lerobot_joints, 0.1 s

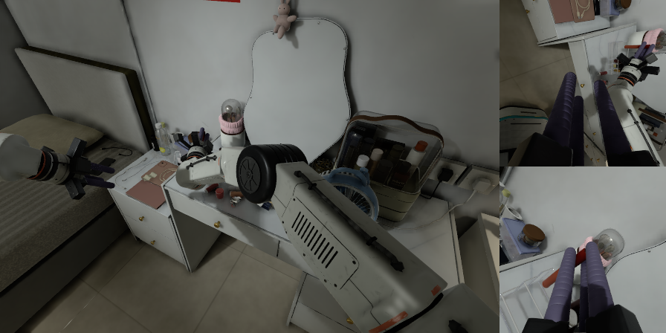R joints 98 -11 20 49 16 67 27, 957 -80 163, 96 -28 0, 1 5 100, 19. L joints 132 52 43 103 104 40 -108, 708 215 225, 48 -41 -78, 56 -54 63, 32. Torso joints 662. Camera 139 -23 679, 72 -22 -65, -29 -96 0
{"right_j1.pos": 97.6, "right_j2.pos": -11.1, "right_j3.pos": 20.1, "right_j4.pos": 49.3, "right_j5.pos": 15.8, "right_j6.pos": 67.4, "right_j7.pos": 27.5, "right_grip.pos": 17, "left_j1.pos": 131.5, "left_j2.pos": 52.3, "left_j3.pos": 43.0, "left_j4.pos": 103.2, "left_j5.pos": 104.5, "left_j6.pos": 40.4, "left_j7.pos": -108.1, "left_grip.pos": 28, "t1.pos": 662.2}

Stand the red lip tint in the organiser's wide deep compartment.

{"right_j1.pos": 96.7, "right_j2.pos": -10.9, "right_j3.pos": 19.9, "right_j4.pos": 48.4, "right_j5.pos": 15.5, "right_j6.pos": 66.9, "right_j7.pos": 27.9, "right_grip.pos": 14, "left_j1.pos": 131.6, "left_j2.pos": 52.4, "left_j3.pos": 43.0, "left_j4.pos": 103.2, "left_j5.pos": 104.5, "left_j6.pos": 40.4, "left_j7.pos": -108.2, "left_grip.pos": 28, "t1.pos": 662.3}
